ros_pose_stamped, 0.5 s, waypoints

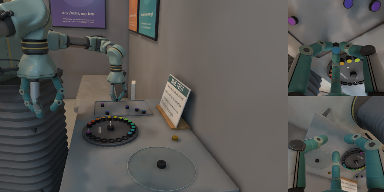R 361 -321 254, 0 0 -100, -30 95 0, 39, tips 0 -28 147, 24 14 147, -24 14 147. L 442 245 90, 0 0 -100, 98 22 0, 16, tips 0 16 146, 14 -8 145, -14 -8 146. Base. Camera 676 -838 491, -7 94 -33, 99 9 5
right_pose: {position: {x: 0.3609, y: -0.3207, z: 0.2538}, orientation: {x: 0.151, y: -0.989, z: -0.001, w: 0.002}}
right_gripper: {position: 0.0394}
right_thumb: {thumb_x: 0.0000, thumb_y: -0.0278, thumb_z: 0.1465}
right_index: {index_x: 0.0240, index_y: 0.0137, index_z: 0.1467}
right_middle: {middle_x: -0.0240, middle_y: 0.0138, middle_z: 0.1467}
left_pose: {position: {x: 0.4423, y: 0.2447, z: 0.0896}, orientation: {x: -0.624, y: -0.781, z: 0.001, w: 0.001}}
left_gripper: {position: 0.0158}
left_thumb: {thumb_x: 0.0000, thumb_y: 0.0160, thumb_z: 0.1456}
left_index: {index_x: 0.0137, index_y: -0.0078, index_z: 0.1455}
left_middle: {middle_x: -0.0137, middle_y: -0.0081, middle_z: 0.1456}
base: {forward: 0.0000, left: 0.0000, turn_left: 0.000}

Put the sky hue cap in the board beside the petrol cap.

right_pose: {position: {x: 0.3608, y: -0.3212, z: 0.2538}, orientation: {x: 0.151, y: -0.989, z: -0.001, w: 0.002}}
right_gripper: {position: 0.0396}
right_index: {index_x: 0.0243, index_y: 0.0139, index_z: 0.1468}
right_middle: {middle_x: -0.0243, middle_y: 0.0139, middle_z: 0.1468}
left_pose: {position: {x: 0.5118, y: 0.0475, z: 0.0891}, orientation: {x: -0.677, y: -0.736, z: 0.001, w: 0.000}}
left_gripper: {position: 0.0009}
left_thumb: {thumb_x: 0.0000, thumb_y: 0.0076, thumb_z: 0.1416}
left_index: {index_x: 0.0019, index_y: -0.0011, index_z: 0.1389}
left_middle: {middle_x: -0.0021, middle_y: -0.0018, middle_z: 0.1398}
base: {forward: -0.0001, left: 0.0000, turn_left: 0.000}
